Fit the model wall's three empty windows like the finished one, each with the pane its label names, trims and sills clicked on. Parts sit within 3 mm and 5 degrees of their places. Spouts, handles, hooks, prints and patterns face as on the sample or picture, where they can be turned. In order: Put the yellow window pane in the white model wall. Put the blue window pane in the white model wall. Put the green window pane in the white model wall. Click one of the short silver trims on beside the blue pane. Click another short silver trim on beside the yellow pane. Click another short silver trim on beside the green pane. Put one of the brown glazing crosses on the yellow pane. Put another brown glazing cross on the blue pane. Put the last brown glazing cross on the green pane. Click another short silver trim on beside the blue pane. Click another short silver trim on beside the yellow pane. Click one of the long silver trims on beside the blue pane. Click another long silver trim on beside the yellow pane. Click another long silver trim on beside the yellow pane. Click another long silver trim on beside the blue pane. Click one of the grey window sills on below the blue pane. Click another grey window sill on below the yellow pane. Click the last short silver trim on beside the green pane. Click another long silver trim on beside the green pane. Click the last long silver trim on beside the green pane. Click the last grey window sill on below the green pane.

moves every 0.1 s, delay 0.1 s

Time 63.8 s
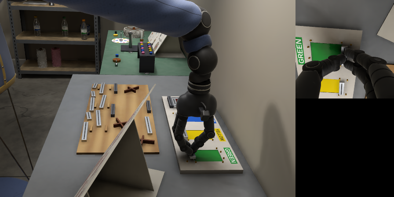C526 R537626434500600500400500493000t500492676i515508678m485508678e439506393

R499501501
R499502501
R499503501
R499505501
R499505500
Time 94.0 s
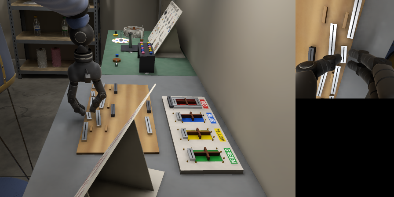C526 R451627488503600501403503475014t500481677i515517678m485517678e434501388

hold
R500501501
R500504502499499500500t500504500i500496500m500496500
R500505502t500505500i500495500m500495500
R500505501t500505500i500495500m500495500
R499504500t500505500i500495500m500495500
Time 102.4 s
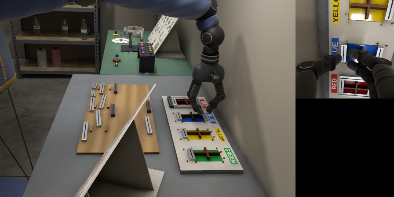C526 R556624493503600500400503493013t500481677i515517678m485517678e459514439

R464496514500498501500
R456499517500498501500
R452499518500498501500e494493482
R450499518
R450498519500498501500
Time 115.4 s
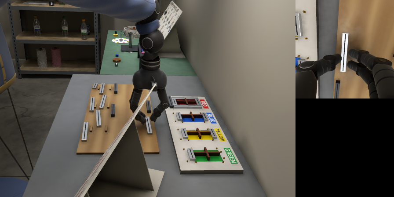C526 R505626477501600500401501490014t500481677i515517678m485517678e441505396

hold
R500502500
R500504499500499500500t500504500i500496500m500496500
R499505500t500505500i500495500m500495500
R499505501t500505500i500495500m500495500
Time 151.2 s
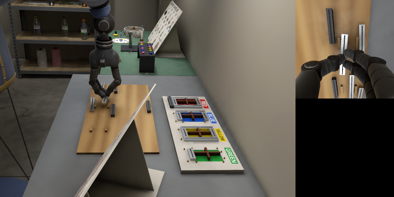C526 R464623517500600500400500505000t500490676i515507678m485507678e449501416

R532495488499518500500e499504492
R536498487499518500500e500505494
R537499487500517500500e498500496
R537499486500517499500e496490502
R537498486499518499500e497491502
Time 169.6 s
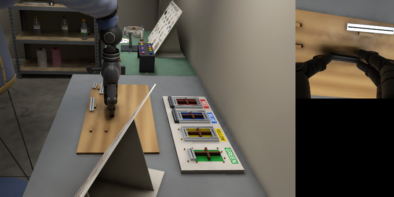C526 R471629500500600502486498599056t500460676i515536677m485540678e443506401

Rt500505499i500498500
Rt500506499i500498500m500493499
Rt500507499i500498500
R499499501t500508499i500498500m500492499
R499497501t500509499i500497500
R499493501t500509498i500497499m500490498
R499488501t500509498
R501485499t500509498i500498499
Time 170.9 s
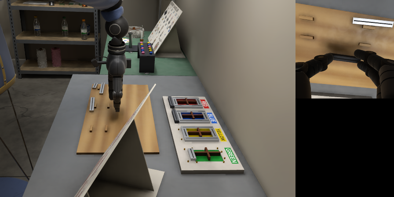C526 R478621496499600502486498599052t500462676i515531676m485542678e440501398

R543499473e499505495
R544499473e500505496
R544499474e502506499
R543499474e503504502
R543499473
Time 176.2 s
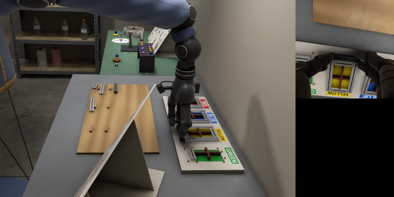C526 R531626462500600502485498599054t500461676i515534677m485542678e444509399

R499497501
R499494501m500502500
R499491501t500505500i500495500m500495500
R497491503500496500500t500512500i500488500m500488500
R494493506499491500500t500512500i500488500m500488500
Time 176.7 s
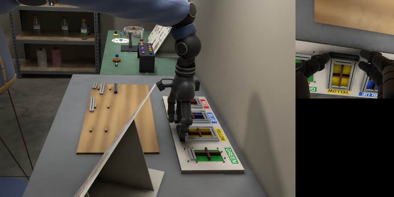C526 R530624462500600502485498599067t500455677i515544678m485544678e444508399

R489495512499486500500t500507500i500494500m500493500
R484497517500483500500t500505499i500496499m500496499e500492506
R481499520500481500500t500504500i500496500m500496500
R480498522500481500500t500504499i500497499m500497499
R479499523500482500500t500509498i500493499m500493499
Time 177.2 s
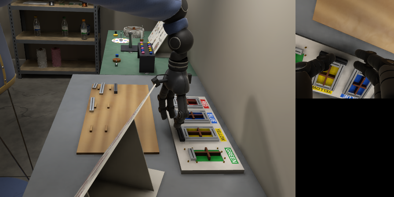C526 R524622469500600501459499591042t500467676i515532678m485532678e443504402

R478499523500482500500t500502500i500499500m500499500
R478499523500481500500t500506498i500495499m500495499
R479498523500481500500t500496501i500501501m500501501
R479498523500482500500e501493510
R479498523500482500500e501492511
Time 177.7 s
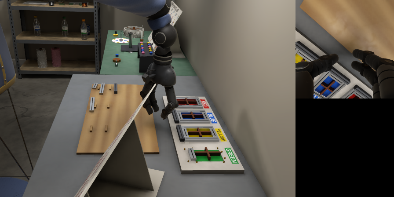C526 R513622481500600501429499571031t500474675i515527677m485527677e443500405

R479499523500481500500
R479499522500481500500
R479499523500482500500
R479498523500482500500
R478498523500481500500
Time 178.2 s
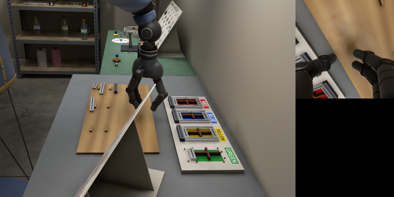C526 R502622493500600500409500542037t500469676i515528678m485529678e443495411

R478499523500481501500e502493514
R479499523500482501500
R479499523500482500500
R479499523500481500500
R479499522500482500500
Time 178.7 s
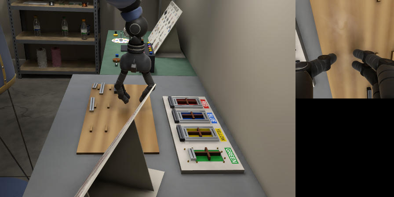C526 R491622506500600500400500507037t500469676i515528678m485529678e444491418

R479499522500482500500
R479498523500481501500e502493518
R479498524500481501500
R479499523500482500500
R478500522500482500500
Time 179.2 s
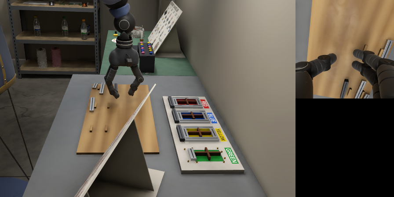C526 R480622518500600499404500472037t500469676i515528678m485529678e445487428

R479499523500481500500
R479499523500481501500
R479499523500482501500e500494521
R479498523500482500500
R479498523500482500500
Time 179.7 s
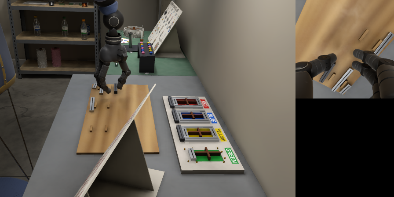C526 R469623530500600498420499440037t500469676i515528678m485529678e445483439

R478499522500481501500
R479500522500481501500
R479499523500482500500
R479499523500482500500
R479500523500482501500
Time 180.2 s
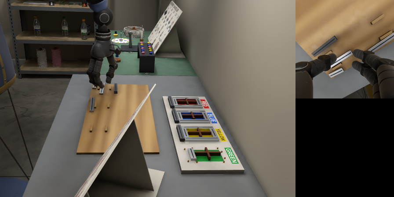C526 R458623543500600498446498416037t500469676i515528678m485529678e445480451

R479502522500481501500e499496524
R481504521500481501500
R483506519500482500500
R487508514500485500500
R492506508500489501500
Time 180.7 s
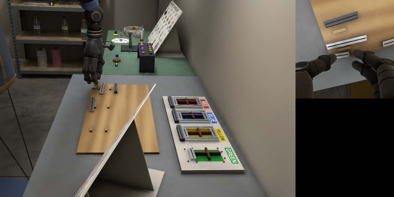C526 R448625554500600497478497402037t500469676i515528678m485529678e445478465

R496503504
R499500501501499500500
hold
R499499500500500500500
R499500501
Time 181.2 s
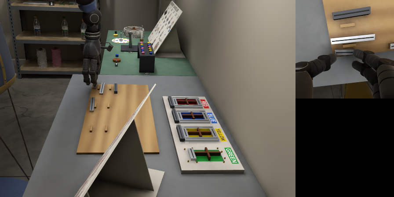C526 R446626556500600498488498401037t500469676i515528678m485529678e445479467

R500502501
R500504501500499500500
R499505501
R499505501
R499504501
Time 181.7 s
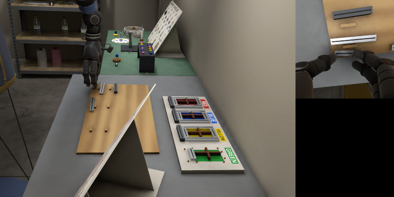C526 R446628556499600498489498401037t500469676i515528678m485529678e446480468

R499503501
hold
Ri500501500
Rt500508500i500492500m500491500
Rt500511500i500488500m500488500
Rt500512500m500489500
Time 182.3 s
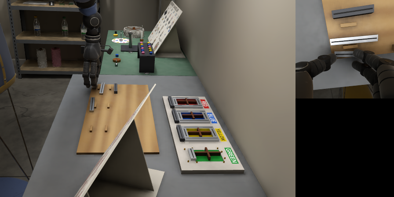C526 R446630556500600498489497401035t500470676i515528678m485527678e447481468

Rt500503499i500495499m500498499
Rt500507497i500492497m500497498
Rt500512494i500488495m500494496
Rt500513495i500487495m500493497
hold
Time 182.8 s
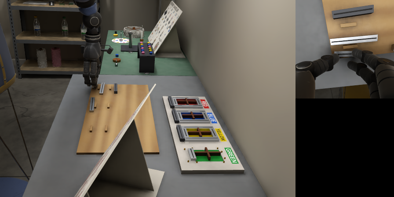C526 R446629557500600498489498401022t500476676i515526679m485516676e446481468

hold
hold
R499499500
R499496500
R499490500
R500486500500501500500
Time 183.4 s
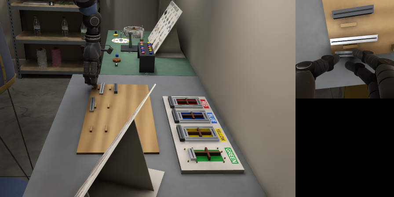C526 R446629556500600498489497401020t500477676i515527679m485511675e446481468

R502485498500504500500e494491495
R506486495500508500500e495493491
R512488489500513499500
R518490483500517499500
R522494478500518500500
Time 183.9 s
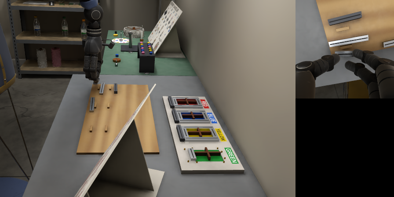C526 R449622554500600498478498403020t500477676i515527679m485511675e444477463

R524498476500518500500
R525499475499518499500
R525499475499518499500
R524499476500518499500
R525499475500518499500e501506476
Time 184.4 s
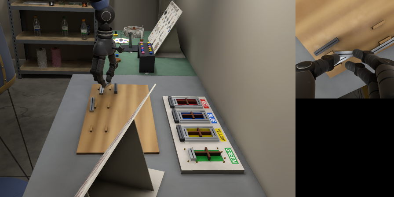C526 R462621540500600498446498416020t500477676i515527679m485511675e445480448

R525499475500518500500e500505478
R525499476500518500500
R525499476500518499500
R525499476499518499500
R525499476499518499500
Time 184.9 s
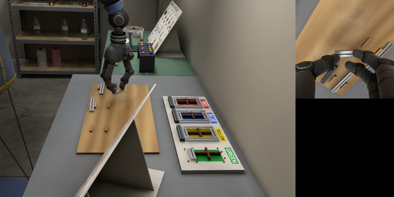C526 R476621525499600499420499439020t500477676i515527679m485511675e444483434

R525499476500518499500
R525499475500518499500
R525499475500518500500e499507484
R525499475500518500500
R525499476500517499500
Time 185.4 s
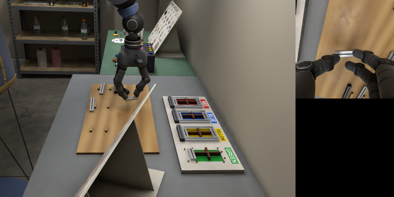C526 R490621511499600500404499470020t500477676i515527679m485511675e444487424

R525499475499518499500
R525499476499518500500
R525499476500518500500
R525498476500518499500
R524498476500518499500e500507491
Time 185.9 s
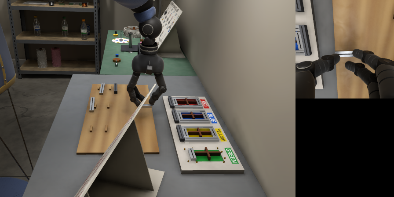C526 R504621497499600500400499504020t500477676i515527679m485511675e444492415

R524499476500518499500
R525499476499518499500
R525499475499518500500
R525498475500517500500
R525498475500517499500
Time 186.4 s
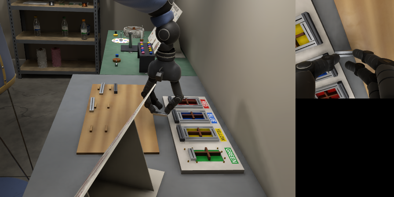C526 R518621482499600500408499538020t500478676i515527679m485511675e444496411

R525499475500518499500
R525499476500518500500
R525498476499518500500e505510501
R524499476499518500500e505509503
R524499476500518500500
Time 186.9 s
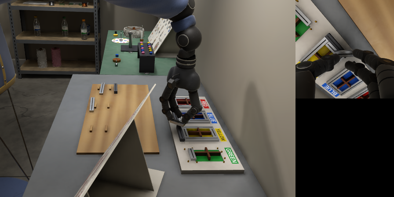C526 R532621468499600501426499567020t500478676i515527679m485511675e445502408

R525499476500518499500
R526498476499518499500
R525498476499518500500
R524498476500518500500
R525498475500518499500
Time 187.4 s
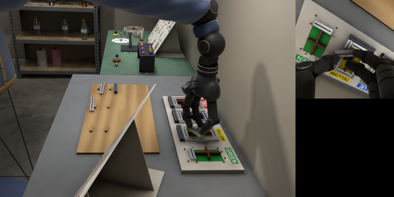C526 R546621454499600502453498588020t500478676i515527679m485511675e448508409

R525499474499518500500
R524501476499518500500
R523502479499518500500
R519503481500517499500
R513503487500514499500
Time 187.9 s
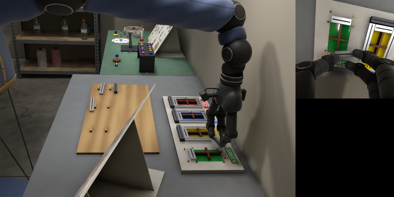C526 R560621440499600502486497599020t500478676i515527679m485511675e453516415

R507503491499511500500
R503501497
hold
R499498501500500499500
hold
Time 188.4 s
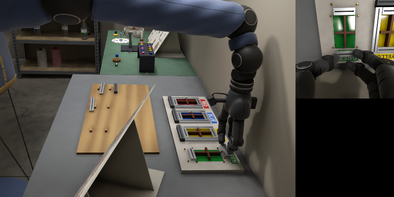C526 R564623435500600502502498600020t500478676i515527679m485511675e456521417

hold
hold
R498501501e504503507
R498503501500501500500
R498502501
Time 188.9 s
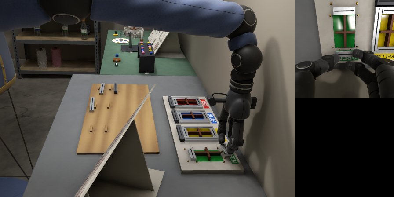C526 R564624435500600503502497600020t500478676i515527679m485511675e455520417

R498502501
R498502501
R497503501
R498503501
R498504501
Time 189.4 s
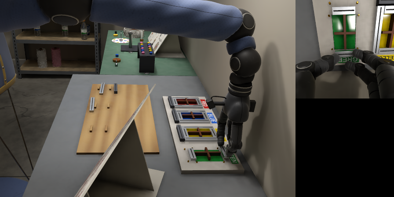C526 R564626435500600503503497600020t500478676i515527679m485511675e455521416

R499504501
R499505501
R499505501
R499507501
R499509501
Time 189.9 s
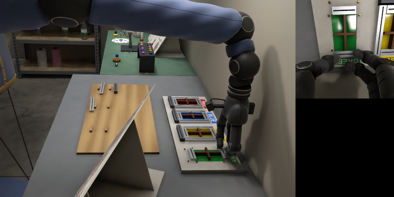C526 R564627435500600503503497600019t500478676i515528679m485511675e455522416

R499510501
R499512502
R499514502
R499516502
R499519502
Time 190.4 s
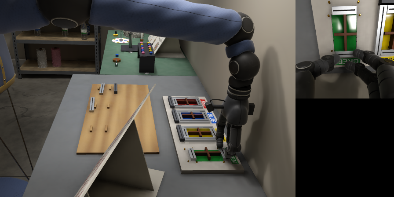C526 R564628435500600503503497600019t500478675i515528678m485511675e456523416

R500500501
hold
hold
hold
hold
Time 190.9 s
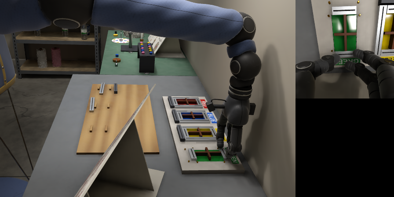C526 R564628435500600503503497600019t500478675i515528678m485511675e456523417

hold
R498500502
R498499502
R498497501
R498496501
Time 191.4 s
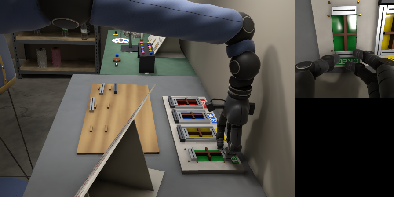C526 R564628435500600503503497600019t500478675i515528678m485511675e456522416

R498495501
hold
hold
R498496502t500509496i500486496m500502500
R498497502t500502499i500492498m500508502
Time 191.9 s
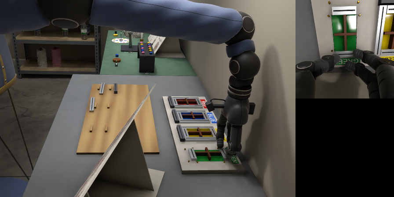C526 R564627435500600503503497600019t500478676i515528679m485511675e455522415

Rt500495500i500498498m500515503
Rt500492501i500501499m500515503
R499497500t500492501
R499497500t500496501
R499495501
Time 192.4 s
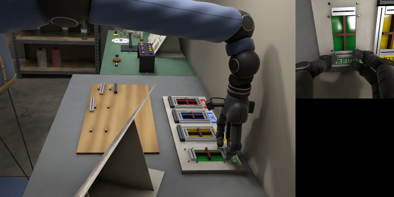C526 R564626435500600503503497600034t500471676i515527678m485527678e455522415

R498491502t500504500i500496500m500496500
R494488504499496500500t500512500i500489500m500489500
R487488508499492500500t500504499i500498500m500498500
R477492516500487500500t500502500i500498500m500498500
R468496522500484500500t500501500i500499500m500499500
